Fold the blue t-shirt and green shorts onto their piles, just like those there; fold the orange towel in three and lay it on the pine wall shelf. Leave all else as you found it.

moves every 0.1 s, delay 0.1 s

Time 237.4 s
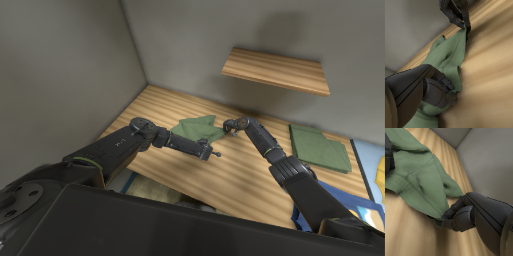C556 R553676363500600500444500583000t512532606i519542606m504546605r489538602l476540592e576606275 L517685336500600501494501400010t513473605i517450606m503450605r489454603l477452592e454597306 E510555

Lt500493499i500507499m500505500r501507499l500505500
Lt500492499i500508499m500501500l500505500
Lt500494499i500508498m500499500
Lt501492498i500505499m500502500
Lt502481493i499509496m500506498
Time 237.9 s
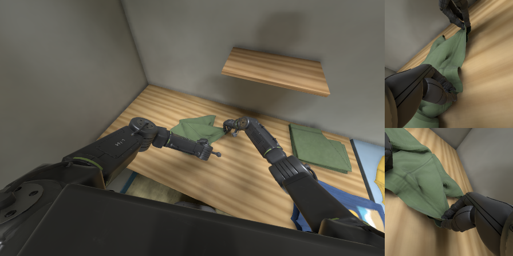C556 R553676363500600500444500583000t512532606i519542606m504546605r489538602l476540592e576606275 L517685336500600501493501400003t512470606i518456606m503454605r490460603l476459592e454597307 E510555

Lt503472488i498514494m501508498
Lt504468485i498516493m501509497
Li497515493
Li495512494m500509496
Li496514493
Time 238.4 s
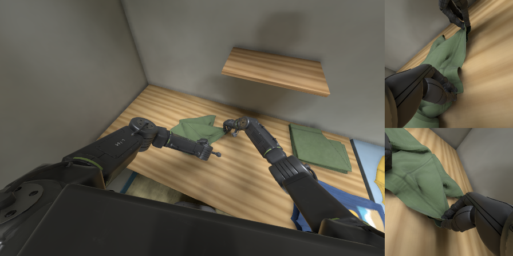C556 R553676363500600500444500583000t512532606i519542606m504546605r489538602l476540592e576606275 L517685336500600501493501400000t512469606i520459605m504455605r490460602l477460592e454597307 E510555

Lt505468485
Li498516492
hold
hold
Li497516493
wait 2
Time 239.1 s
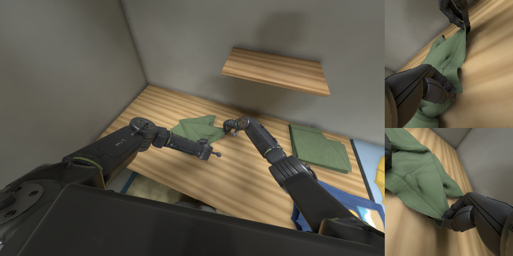C556 R553676363500600500444500583000t512532606i519542606m504546605r489538602l476540592e576606275 L518685336500600501493501400000t511468605i519458606m503455605r490461602l477460592e454597307 E510555

hold
hold
R499499499
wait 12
R500494494500501500500 L496496497499503500500
R501488489500503500500 L494489496499506500500
R502483484500504500500 L492481496499509500500
R503480481500505500500 L492476496500510500500r500501500
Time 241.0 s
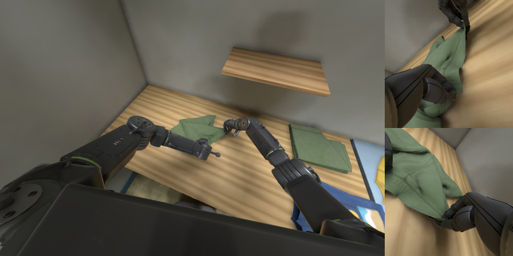C556 R553673360500600500446500584000t512532606i519542606m504546605r489539602l476540592e578607273 L517683335500600500489500401000t511468605i518458605m503455605r490461602l477460592e453596307 E510555

R503478480500505500500 L492473496500511500500
R504478480500506500500 L491473496500512500500
R504477480500506500500 L491472497500512500500e481476512
R504476480501506500500 L492472498500513500500
R504475478501506500500 L493471498500513500500
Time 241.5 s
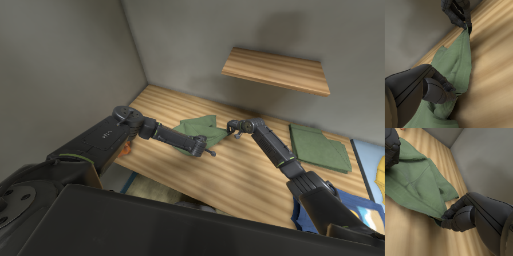C556 R555665353500600500453500588000t512532606i519542606m504546605r489539602l476540592e588609264 L513672334500600500473500404000t511468605i518458605m503455605r490461602l477460592e444588312 E510555

R504475478501506500500 L494472498500513499500
R503481484 L495479499500509499500
hold
R500496497 L499496500500502500500
hold
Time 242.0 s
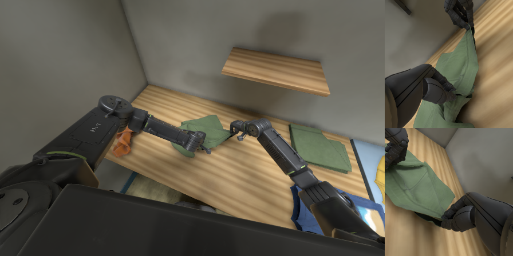C556 R557657347500600501458499591000t512532606i519542606m504546605r489539602l476540592e595609256 L511664334500600501460501408000t511468605i518458605m503455605r490462602l477460592e437580315 E510555

hold
hold
hold
hold
R502490491501502501500 L498489499501505500500
R504480483502504501500 L496480500501510499500
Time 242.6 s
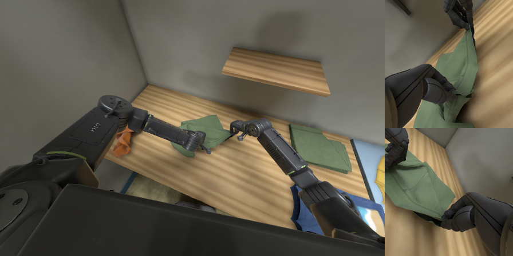C556 R556657347500600501458499591000t512532606i519542606m504546605r489539602l476540592e595609256 L512663334500600501460501408000t511468605i518458605m503455605r490462602l477460592e437580315 E510555

R506472476503506501500 L494472501502514498500e483475505
R506469473503507501500 L494469500502515498500
R506468473503507501500 L494468500502516498500
R506467474503507501500 L494468501502516498500
R506466476503507501500 L494468501502517498500
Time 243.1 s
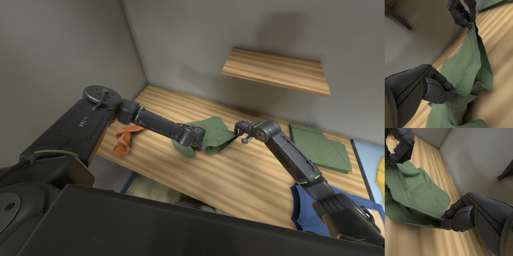C556 R559647338499600505466495594000t512532606i519542605m504546605r489539602l476540592e601608247 L510653334503600503444504417000t511468605i518458605m503455606r490462602l477460592e430571316 E510555

R505464477503508501500 L495468501502517498500e485468501
R503463479503507501500 L495466501502517498500
R502462481503507501500 L495464500502517498500
R502461483504506501500 L496463500502517498500
R501460484504505501500 L496461500503517498500
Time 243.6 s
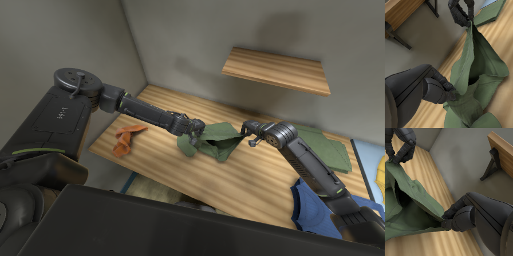C556 R561633330498600510475490596000t512532606i519542605m504547605r489539602l476540592e607605240 L508641335506600505427508432000t510468605i518458605m503455606r490462602l477460592e423558316 E510555

R501459485504504501500e513484498 L496459501502516497500
R501457486504503501500e519475502 L496456502502514497500
R501457487504503501500e522467505 L498454502502513496500
R500456488504503501500e524462507 L499453503502512496500
R500456489504504501500e522460508 L499451504502512496500
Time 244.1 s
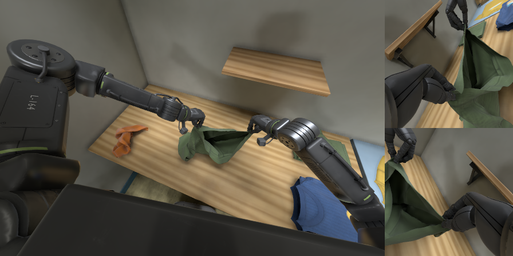C556 R561614324497599516482483597000t511533605i519542605m504547606r489539602l476540592e614597239 L507622336512599506413514452000t510467605i518458605m503455606r490462602l477460592e419542314 E510555

R500456490504504500500e520460508 L499450505502512496500
R500457492504504500500e518461508 L499450505502512496500
R500458494504503501500e514463509 L500450505502512495500e517445481
R500460495503503501500e511466508 L500453504502511496500e511458481
R500461497503502501500e509468508 L499456503501510497500e504470483
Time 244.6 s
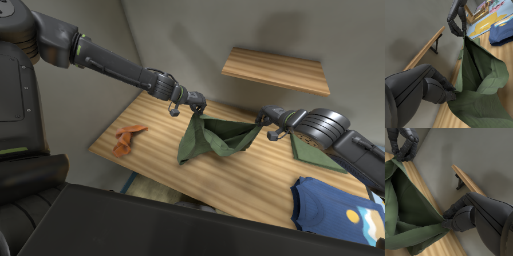C556 R561597321498597522488478597000t511533605i519542605m504547606r489539602l476540592e622581242 L507602339520598507407521468000t510467605i518458605m503455606r490462602l477460592e422519307 E510555

R500462498503502500500e508468508 L498459502500508497500
R499463498503502500500e507470507 L498459502500506497500
R499463498503502500500e505472507 L499459502501504497500
R499463498503501500500e504476506 L500459501501503497500
R499464498503501500500e502477506 L500460501501503497500e496487488
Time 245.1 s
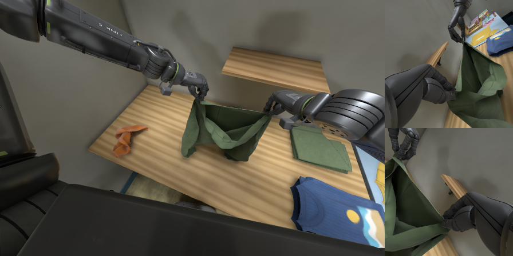C556 R562581320498596527491473596000t511533605i519542605m504547606r489539602l476540592e625567245 L507584340525597505406526479000t510467605i518458605m503455606r490462602l477460592e422508300 E510555

R500466498503501500500e501478505 L500462501501503496500e495489489
R499468499503502501500e501479505 L500464501e495492491
R499469499503502501500e501480504 L500465501501502497500e495494492
R499470499503501500500e500480504 L500466501500502497500e494497493
R499471498503501500500e500480503 L499468501500502497500e493499495
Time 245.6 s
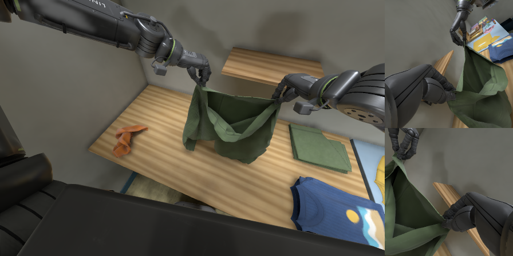C556 R562567320498595531493469595000t511533605i519542605m504547606r489539602l476540592e625558247 L508569341530595506406530483000t510467605i518458605m503455606r490462602l477460592e420503295 E510555

R499473498e500481502 L499470501501502497500e493501496
R499475498502501500500e499482502 L499473500501502497500e493502498
R499481498e499487501 L499480500e495502499
hold
L499495499
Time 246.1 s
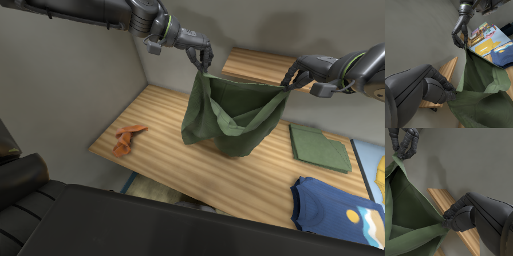C556 R562557320498594534494466594000t511533605i519542605m504547606r489539602l476540592e625550248 L508557342533594505407534486000t510467605i518458605m503455606r490462602l477460592e417502293 E510555

hold
hold
hold
hold
L499499498
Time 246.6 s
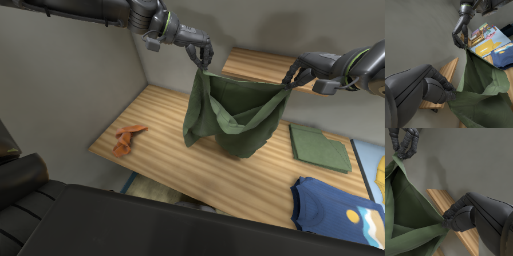C556 R562556320498594534494466594000t511533605i519542605m504547606r489539602l476540592e625550248 L508556342534594505407534486000t510467605i518458605m503455606r490462602l477460592e417502292 E510555

hold
L499499498
hold
hold
hold
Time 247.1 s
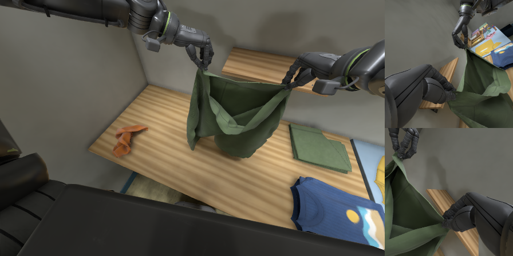C556 R562556320498594534494466594000t511533605i519542605m504547606r489539602l476540592e625550248 L508556342534594505407534486000t510467605i518458605m503455606r490462602l477460592e417502292 E510555

hold
hold
hold
hold
hold
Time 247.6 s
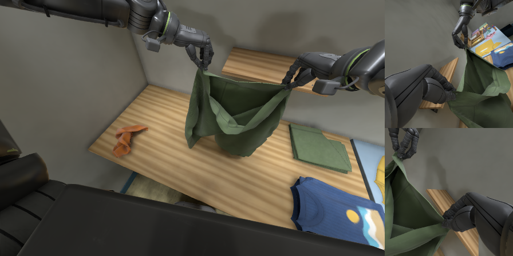C556 R562556320498594534494466594000t511533605i519542605m504547606r489539602l476540592e625550248 L508556342534594505407534486000t510467605i518458605m503455606r490462602l477460592e417502292 E510555

hold
hold
hold
hold
hold
